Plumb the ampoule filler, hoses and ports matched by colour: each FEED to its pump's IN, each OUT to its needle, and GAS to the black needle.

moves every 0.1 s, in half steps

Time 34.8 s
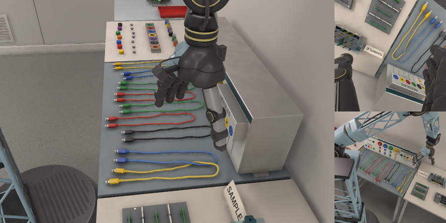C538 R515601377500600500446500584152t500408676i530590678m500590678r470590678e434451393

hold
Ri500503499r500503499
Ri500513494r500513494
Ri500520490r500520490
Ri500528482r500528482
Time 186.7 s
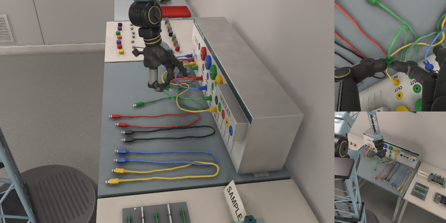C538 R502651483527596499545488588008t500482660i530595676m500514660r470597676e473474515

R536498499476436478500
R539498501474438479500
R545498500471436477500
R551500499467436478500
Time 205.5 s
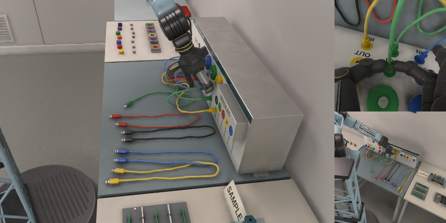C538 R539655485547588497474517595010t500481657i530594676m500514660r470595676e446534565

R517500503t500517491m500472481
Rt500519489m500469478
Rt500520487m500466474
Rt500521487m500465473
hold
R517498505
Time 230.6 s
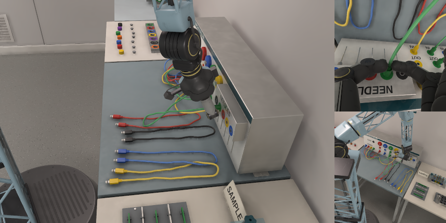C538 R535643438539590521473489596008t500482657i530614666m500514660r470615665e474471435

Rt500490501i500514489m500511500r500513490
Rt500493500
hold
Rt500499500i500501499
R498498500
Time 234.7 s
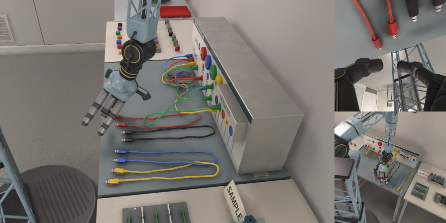C538 R451664462458590510467495406025t500474658i530624657m500523660r470625657e485486462

hold
hold
R481512508498500490500
R464526515494500481500
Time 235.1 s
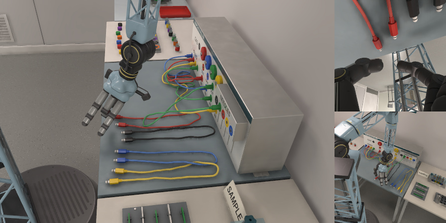C538 R450665462461591510466496406025t500474658i530624657m500523660r470625657e485486460

R452538517491502475500
R450544517489502472500
R468544512489502474500
R491540504492502479500e505550471
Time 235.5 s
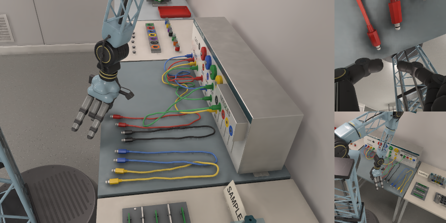C538 R441674466479598503465495407025t500474658i530624657m500523660r470625657e486495452

R513528495
R530514488499500496500
R543506482500502498500
R549502479
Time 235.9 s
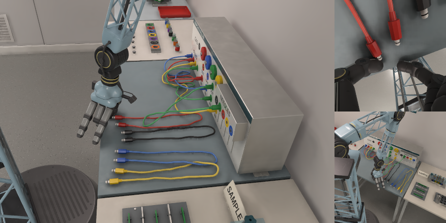C538 R447679463484599502463495407025t500474658i530624657m500523660r470625657e486498450

R551500478
R551500478
R549500481500500502500
R543500482503500507500
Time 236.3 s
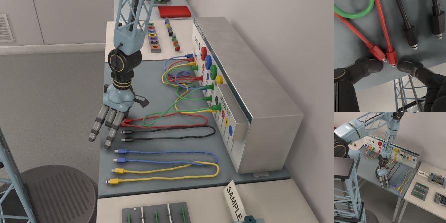C538 R458679459483599502463496407025t500475658i530624657m500523660r470625657e486496452

R530500486507500517500
R517502493511500526500
R511502496512502530500
R511500496509502529500
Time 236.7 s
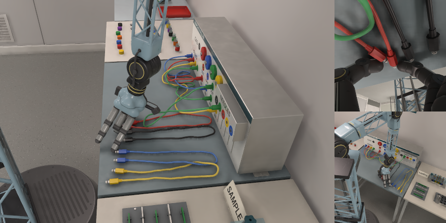C538 R463678457467594509463496407025t500475657i530624657m500523660r470625657e487498457

R507500497505500517500
hold
hold
Rt500499500
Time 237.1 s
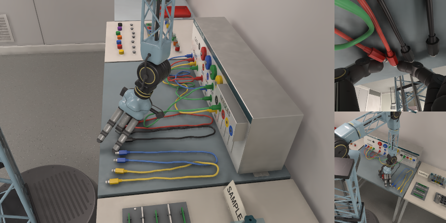C538 R463678456460591511463495407025t500475658i530625657m500523660r470625657e487500459

hold
R498494500
R498478500t500499501
R494458503502498502500
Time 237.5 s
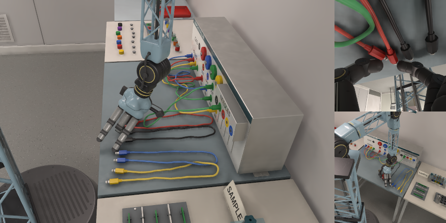C538 R463676456460591511463495407026t500474658i530625657m500523660r470625657e487498459

R485440507502496502500
R477442508500494500500t500501500
R469458510500494500500
R473478509500496502500
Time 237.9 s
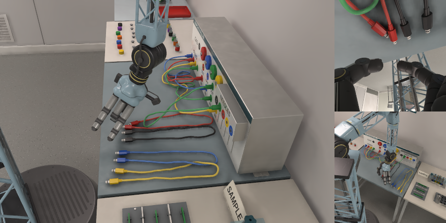C538 R459665458459591510467496406026t500474658i530625657m500523660r470625657e485487461

hold
hold
hold
hold
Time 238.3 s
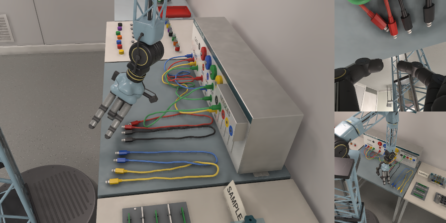C538 R457664459459590510468496405025t500475658i530625657m500523660r470625657e485486462

R515504495e500506492
R534510487e502514491
R549516481
R557520479500498498500
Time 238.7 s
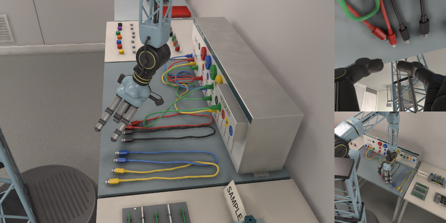C538 R464666456458590510468496406025t500475658i530625657m500523660r470625657e485489461

R561520476
R563520476
R559524479500500498500
R551530480499498496500
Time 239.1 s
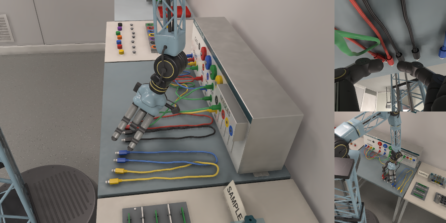C538 R477671451459591510468496405025t500475658i530625657m500523660r470625657e487495461

R528534489
R506534497
R485524505
R471512509
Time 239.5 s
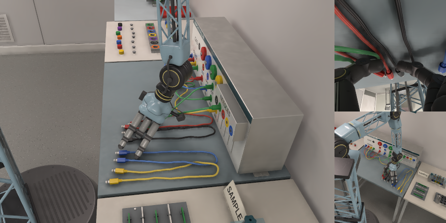C538 R480677450460591509469496405025t500475657i530625657m500523660r470625657e488501460

R460506514t500499501
R454504517
R458504514t500498502
R463506511
